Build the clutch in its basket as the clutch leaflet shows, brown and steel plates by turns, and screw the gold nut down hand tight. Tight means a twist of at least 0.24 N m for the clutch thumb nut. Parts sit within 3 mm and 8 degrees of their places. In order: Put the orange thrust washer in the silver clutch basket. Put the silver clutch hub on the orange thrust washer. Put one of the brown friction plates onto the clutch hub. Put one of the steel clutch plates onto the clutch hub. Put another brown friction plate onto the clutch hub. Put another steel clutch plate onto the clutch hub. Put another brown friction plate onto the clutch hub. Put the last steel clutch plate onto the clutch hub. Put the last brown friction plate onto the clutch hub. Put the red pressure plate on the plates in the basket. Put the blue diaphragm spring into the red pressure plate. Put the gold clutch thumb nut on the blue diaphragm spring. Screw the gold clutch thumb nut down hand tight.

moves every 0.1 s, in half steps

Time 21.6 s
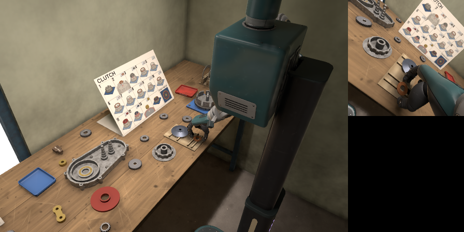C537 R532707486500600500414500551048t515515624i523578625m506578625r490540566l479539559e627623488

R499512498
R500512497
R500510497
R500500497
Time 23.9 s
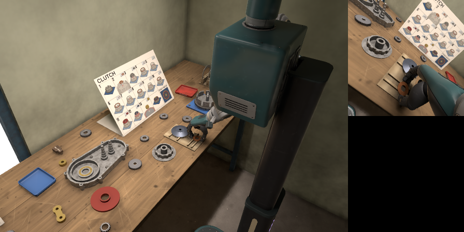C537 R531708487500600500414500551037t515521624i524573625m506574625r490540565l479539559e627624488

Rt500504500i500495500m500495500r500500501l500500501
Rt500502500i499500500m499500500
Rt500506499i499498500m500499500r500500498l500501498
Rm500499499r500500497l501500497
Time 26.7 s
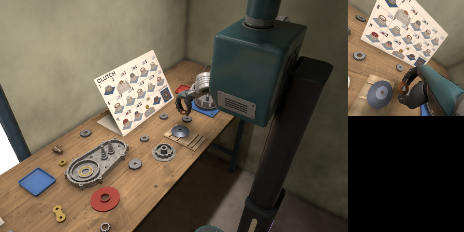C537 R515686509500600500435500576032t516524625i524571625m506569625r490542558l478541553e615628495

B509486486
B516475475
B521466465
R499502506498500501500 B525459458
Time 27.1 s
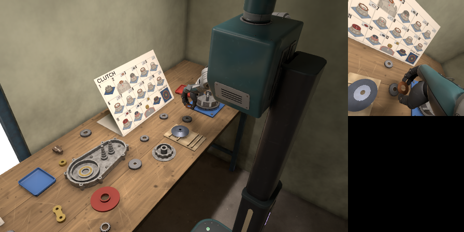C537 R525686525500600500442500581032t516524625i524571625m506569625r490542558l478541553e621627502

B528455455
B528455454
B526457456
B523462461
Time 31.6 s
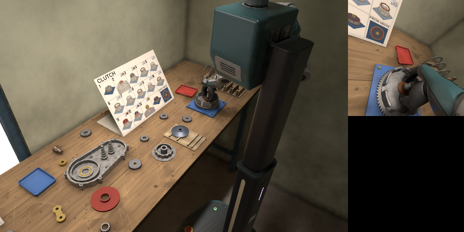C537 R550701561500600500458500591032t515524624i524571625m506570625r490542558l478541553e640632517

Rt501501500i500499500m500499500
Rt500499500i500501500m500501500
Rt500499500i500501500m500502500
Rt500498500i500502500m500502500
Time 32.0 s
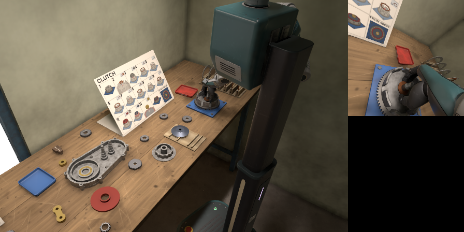C537 R550701561500600500458500591034t515523624i524573626m506572625r490542558l478541553e640632517

Rt500497500i500502500m500502500
Rt500497500i500504500m500503500
Rt500497500i500503500m500504500r500500502l500500502
Rt500497500l500500503
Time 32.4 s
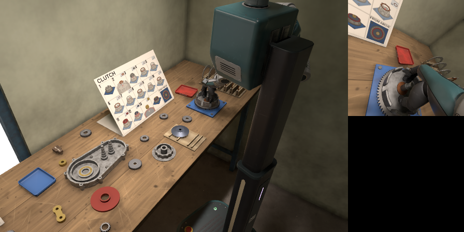C537 R550701561500600500458500591041t514520624i524576626m506575625r490542559l478541553e640632517

Rm500501500r500497504l500498505
R500496497r500498504l501498503
R500480497l501499503
R499458498r500500502
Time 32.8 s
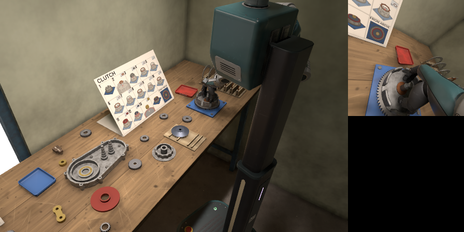C537 R551699560500600500458500591044t514518624i524577626m506576625r490539563l479539558e641632517

R499434498r500500502l500500502e514476525
R499422498e515472529
R499428498r500501501e511474524
R499446498r500501501e508482517
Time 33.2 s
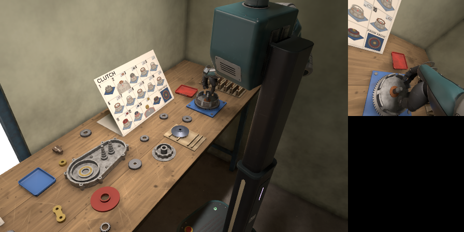C537 R551685560499600500458500591044t514518624i524577626m506576625r490540565l479539560e643627521

R499470498e504488512
hold
hold
hold
hold
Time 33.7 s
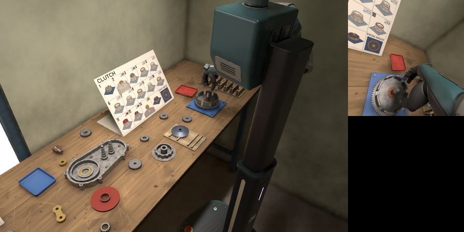C537 R550681561500600500458500591044t514518624i524577626m506576625r490540566l479539560e644626523

R488498479500494500500t501502501i500497500m500497500
R475500456500488500500t501504500m500498499l500500499
R460502432500482500500t501514498i499493499m500493498r500500498l500500498
R452502416502476499500t500503500i499498500m500498500r499500500l501500500
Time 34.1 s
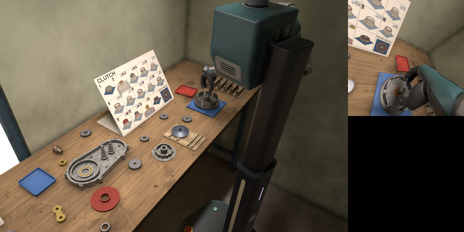C537 R546682553500600500451500587035t515523624i524573625m506573624r490540565l478539559e642629521

R444502406500472500500t500497501m500500501r500500501
R445504404500472500500i500502500l500500501
R445504404500472500500t500496500e466530483
R444502406500472500500m500501500
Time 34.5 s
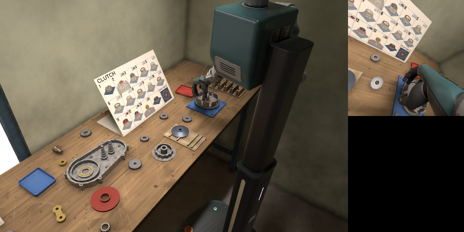C537 R535682534500600501434500575037t515520625i523573625m506573625r490540566l479539560e635636516

R444502406498472501500
R444504406498472501500
R445504404500472500500
R445504404500472500500
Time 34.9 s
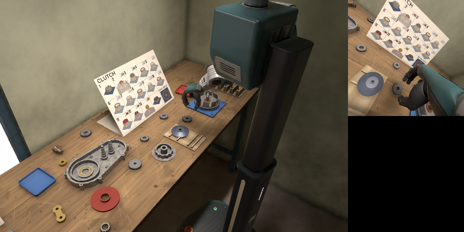C537 R523683514500600501420500561038t515520624i523573625m506573625r490540566l478539560e625644511

R443502405500470500500e450526481
R444502406498470501500e446524484
R444504406498472501500e444522478
R446504405500472500500e442522474
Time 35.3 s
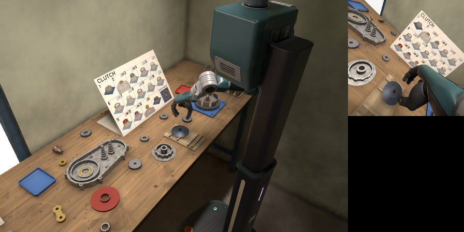C537 R511684495500600500410500543038t515520624i523573625m506573625r490540566l478539560e613649506

R446506408500472500500
R448510411498474501500
R453524417498476501500
R459538428500476500500
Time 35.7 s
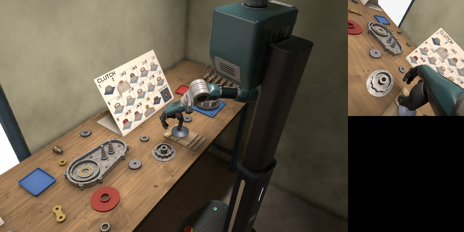C537 R501686477500600501403500525038t515520624i523573625m506573625r490540566l478539560e601653499

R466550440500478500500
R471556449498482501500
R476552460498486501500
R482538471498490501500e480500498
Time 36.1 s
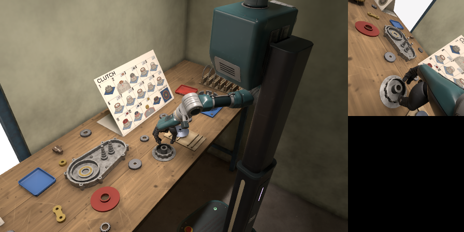C537 R494697466500600501401500511038t515520624i523573625m506574625r490540566l478539560e595654496

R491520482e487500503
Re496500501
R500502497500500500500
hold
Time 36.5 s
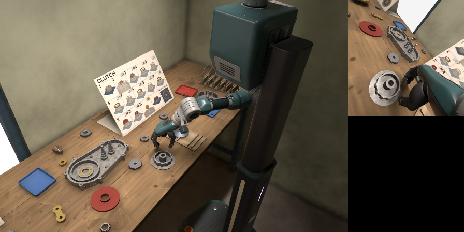C537 R493700464500600500400500509038t515520624i523573625m506573625r490540566l478539560e593654497

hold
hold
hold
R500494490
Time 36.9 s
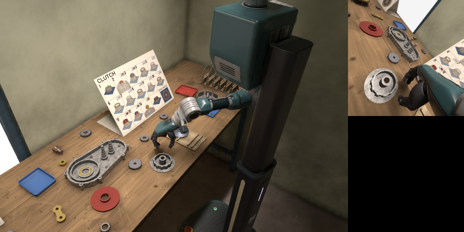C537 R493700464500600500400500509038t515520624i523573625m506574625r490540566l478539560e593654496

R498488478
R496484465
R495486458
R495496455
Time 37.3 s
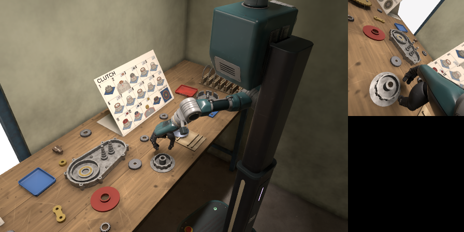C537 R492697458500600500400500509038t515520624i523573625m506574625r490540566l478539560e592654492

R497508457
R496514462
R496514472
R498508484
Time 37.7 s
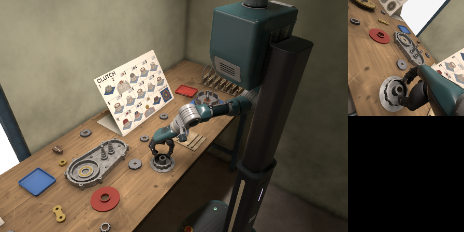C537 R492699451500600500400500509038t515520624i523573625m506574625r490540566l478539560e590654487

R501504494
hold
hold
hold
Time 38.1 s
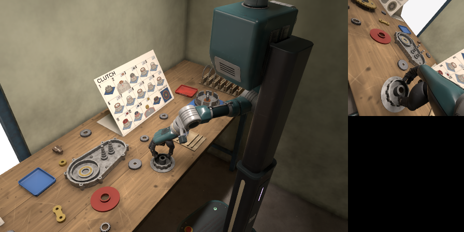C537 R492700450500600500400500509038t515520624i523573625m506574625r490540566l478539560e590654486

hold
hold
R501502502
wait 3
R499506498
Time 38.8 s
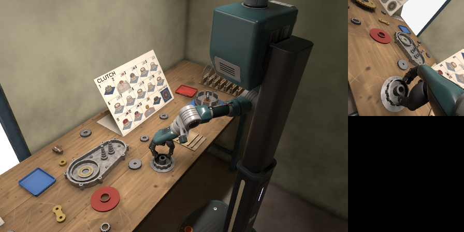C537 R492700450500600500400500509038t515520624i523573625m506574625r490540566l478539560e591654487

R500512497
R500520497
R500522497
R500522497
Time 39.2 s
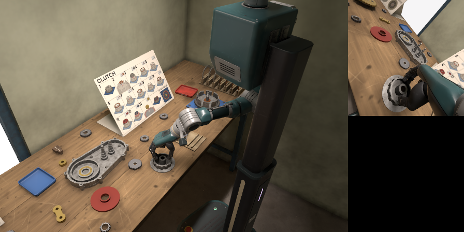C537 R492704450500600500400500509038t515520624i523573625m506574625r490540566l478539560e591654486

R499516498
R499510498
hold
hold
Rt500502500i501499500m500497500
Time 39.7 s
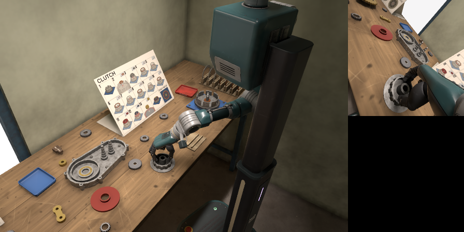C537 R492706450500600500400500509038t515520624i523573625m506573625r490540566l478539560e591654486

Rt500505500i500496500m500495500
hold
Rt500504500i500496500m500495500
Rt500503500i500496500m500495500
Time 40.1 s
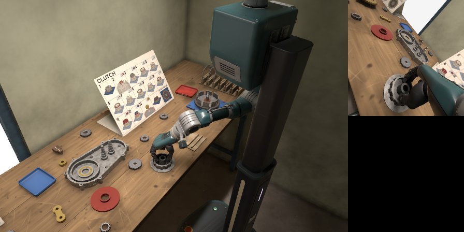C537 R492706450500600500400500509029t515525624i523569625m506568625r490540566l478539560e591654486

Rt500503500m500495500
Rt500504500i500496500m501500500
Rt500499500i500496500
Ri500496500m500501499
Rt500507498i500498499m499495498r500500499
Rt501515497i499496499m499492498r500500497l501500497
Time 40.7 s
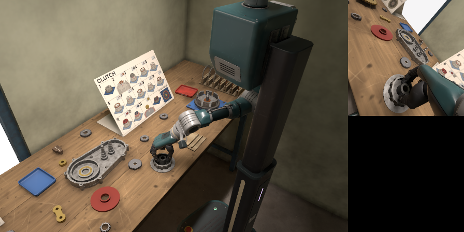C537 R492706450500600500400500509025t515525624i524564625m506566625r490540566l478539560e591654486

Rt501511498i499499499m500495499
Rt501512498i499497499m500495499r500500497
Rt501513497i499495499m500493498r500500497l501500497
Rt501514496i499494498
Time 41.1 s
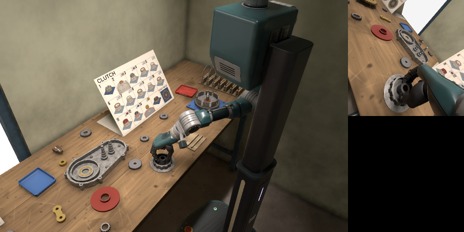C537 R492706450500600500400500509023t515527624i523565625m506565625r490540562l479539556e591654486

Rm500492497r500500497
Rt501514496r500500497l500500498
R500498500t501515496l500500498
R502486503r499501497l500501498
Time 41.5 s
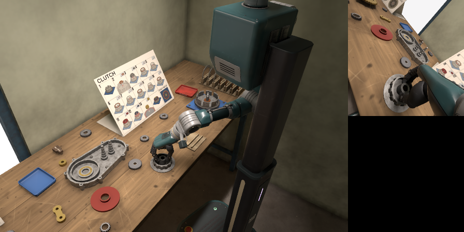C537 R492706450500600500400500509022t515528624i523565625m506565625r491540559l479539553e591654486

R503470508500502500500t501516496i499494499
R505444513500504500500t501517495i499493498m499491496l500501499e504500512
R509422518500506500500r500501499l500501499
R511410524500506500500t501519494i499491497m500490496
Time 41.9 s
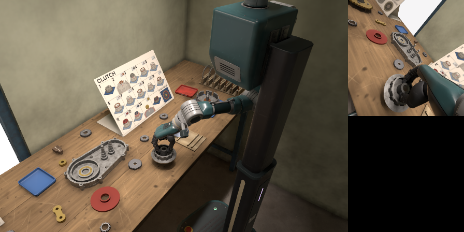C537 R494693453500600500401500512022t515528624i523564625m506565625r490541557l478541552e592654488

R516412530500508500500r500501499l500501499
R524430547502508499500i499492498r500501499
R532452564502510499500r500502499
R537476580500510500500e541494549
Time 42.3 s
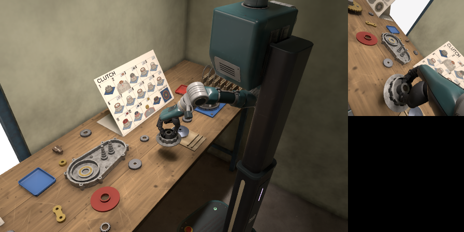C537 R499680464500600500402500518022t515528624i524564625m507565625r490543556l478542551e596654491

R542492589500510500500e551490559
R546498594500510500500e557484560
R547500593500512500500e560480554
R547500593502512499500
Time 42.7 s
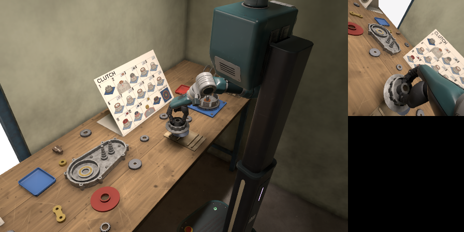C537 R509680484499600500403499526022t515528624i524564625m507565625r490543556l478542551e608651503

R546500591502512499500
R543498591502510499500
R542500586500510500500
R534498572500510500500
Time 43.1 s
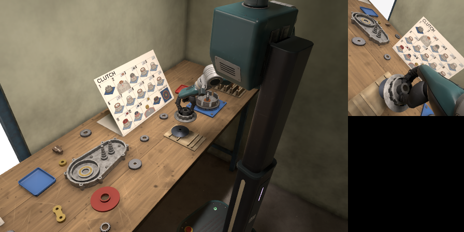C537 R518680503500600500406500533022t515528624i524564625m507565625r490543556l478542551e620645514

R527498550
R513498526502504499500
hold
hold
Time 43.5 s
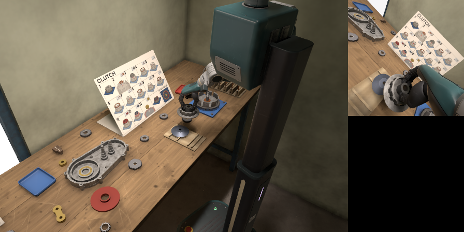C537 R521679509500600500407500536022t515528624i524564625m507565625r490543556l478542551e624641517

hold
hold
hold
B498497505
B490488519
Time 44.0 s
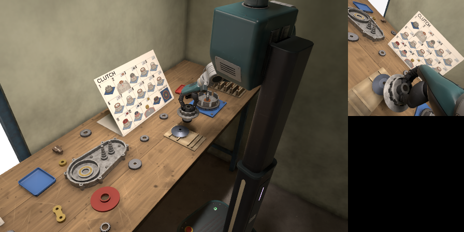C537 R521680508500600500406500535022t515528624i524564625m507565625r490543556l478542551e624642517

B480475537
B471464553
B467458562
B466458562
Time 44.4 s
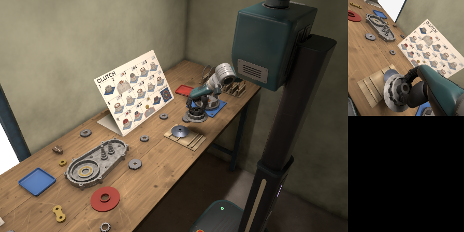C537 R532679500500600500402500520022t515528624i524564625m507565625r490543556l478542551e632641525

B471464555
B479474540
B490487521
hold
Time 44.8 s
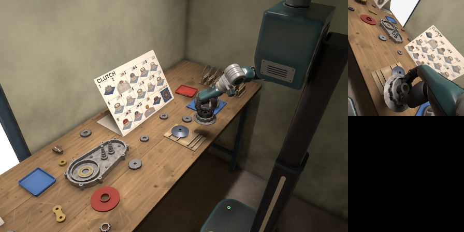C537 R539679497500600500401500510022t515528624i524564625m507565625r490543556l478542551e636642532

hold
hold
hold
hold
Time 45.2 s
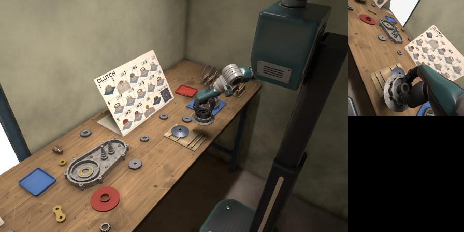C537 R538680497500600500401500511022t515528624i524564625m507565625r490543556l478542551e636642532

hold
hold
hold
R504498518500502500500
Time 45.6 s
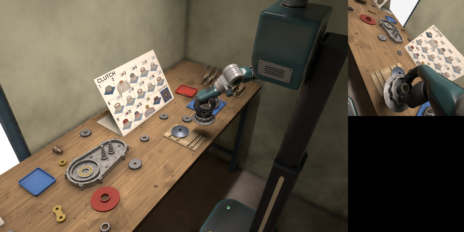C537 R538680497500600500401500511022t515528624i524564625m507565625r490543556l478542551e636642532

R509498541500506500500
R515500567500508500500
R517500583500510500500
R518500595500512500500m499489496
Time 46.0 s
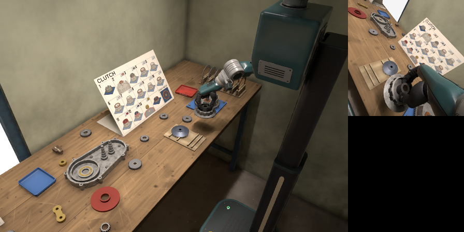C537 R541680513500600500401500517022t515528624i524564625m507565625r490543556l478542551e641635539

R518500598500512500500
R518500598502512499500
R518498598503512500500
R520498596501512502500
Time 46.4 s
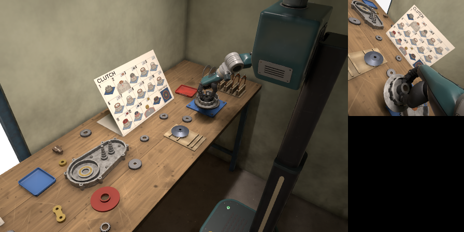C537 R545680534500600500403500525022t515528624i524565625m506565625r490543556l478542551e648625548

R520500594500512500500
R517502586500512500500e516448533
R513502579502510499500
R512504567502508499500
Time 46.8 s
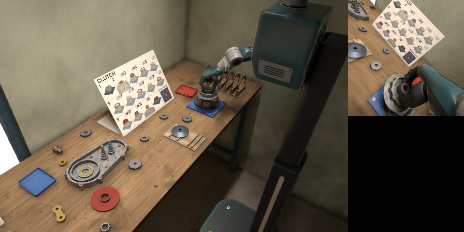C537 R548681552501600500406501533022t515528624i524565625m506565625r490543556l478542551e652614555

R512506557501508502500
R511504543501506502500
R508502529500504500500
R502500516
